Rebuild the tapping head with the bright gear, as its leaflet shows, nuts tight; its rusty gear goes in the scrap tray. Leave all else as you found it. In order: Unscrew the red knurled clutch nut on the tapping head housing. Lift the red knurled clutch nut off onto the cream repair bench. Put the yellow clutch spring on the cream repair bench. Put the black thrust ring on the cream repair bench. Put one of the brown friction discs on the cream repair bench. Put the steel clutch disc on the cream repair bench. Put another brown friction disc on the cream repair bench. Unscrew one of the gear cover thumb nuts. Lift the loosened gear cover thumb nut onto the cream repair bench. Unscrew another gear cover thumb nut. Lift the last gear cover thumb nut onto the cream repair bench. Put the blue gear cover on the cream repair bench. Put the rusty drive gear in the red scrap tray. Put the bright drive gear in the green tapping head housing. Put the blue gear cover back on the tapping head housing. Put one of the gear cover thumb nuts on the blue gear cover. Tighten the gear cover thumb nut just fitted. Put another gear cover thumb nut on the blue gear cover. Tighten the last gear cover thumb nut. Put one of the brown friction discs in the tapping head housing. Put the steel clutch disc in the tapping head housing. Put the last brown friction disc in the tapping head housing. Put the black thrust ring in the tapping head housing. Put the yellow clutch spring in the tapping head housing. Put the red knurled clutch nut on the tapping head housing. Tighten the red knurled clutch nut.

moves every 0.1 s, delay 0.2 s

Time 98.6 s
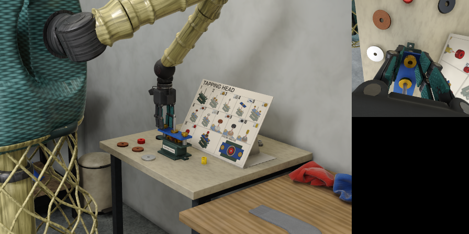C517 R488651733500600500585500552034e540504672

R499500500500549500500e504505495
R500500500500551500500e504506495
R500500500501550500500e504505495
R499499500501550500500e503505496
R499499500500551500500e504506495
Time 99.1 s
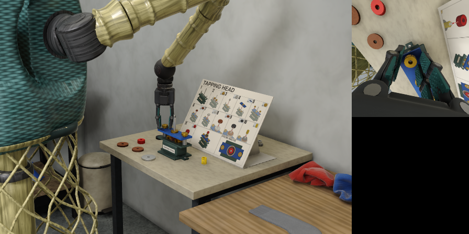C517 R488652733500600500599500484034e542506670

R500500501500551500500
R501501500500550500500e504506496
R500500500500550500500e505508494
R499500500500550500500e504508495
R499500500500550500500e504507495
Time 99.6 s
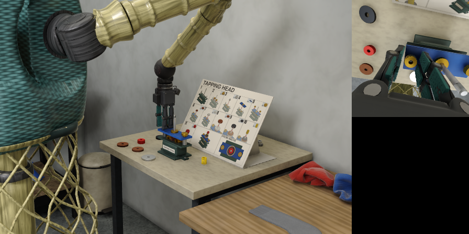C517 R488651733500600500543500410034e544509668

R500500500500551500500
R500500500500551500500e504506495
R499500500500551500500e505509494
R499500500500550500500e504508495
R500500500500550499500e504507496
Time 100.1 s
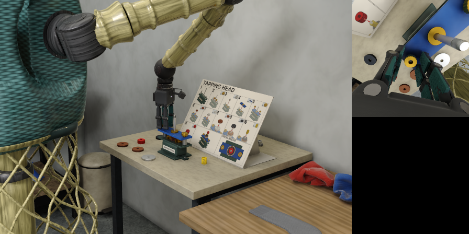C517 R488651733500600500450500414034e546512665

R500499501500551499500
R500500501501551500500e504508494
R499500500501550500500e505511492
R499500499500550500500
R500500500500550500500e504508495
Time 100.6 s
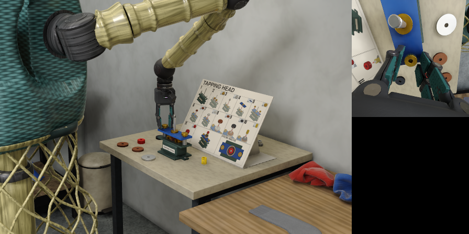C517 R488651733500600500400500493034e548516662

R500500501500551500500
R500500500500551500500e504509494
R499500499500550500500
R499500500501547500500e503509495
R500500501501529500500
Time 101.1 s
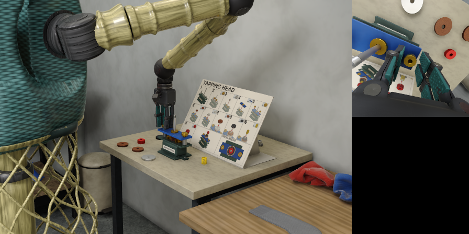C517 R488651733500600499437501578034e550521659

R500500500500510500500
hold
R499500500500499500466
hold
hold
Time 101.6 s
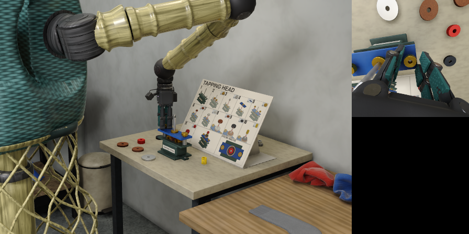C517 R488651733500600500478500598034e551523658

hold
R499499501500497500500
R499499501500479500500e500497500
R499499501500459500500
R499499501500451500500e497491505
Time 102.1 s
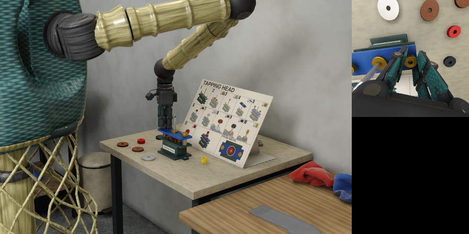C517 R488652733500600500476501597022e551523658

R499499501500449500500
R499499501500448500500e497491504
R500499501500449500500
R500499501499449500500e496492506
R499499501499449500500
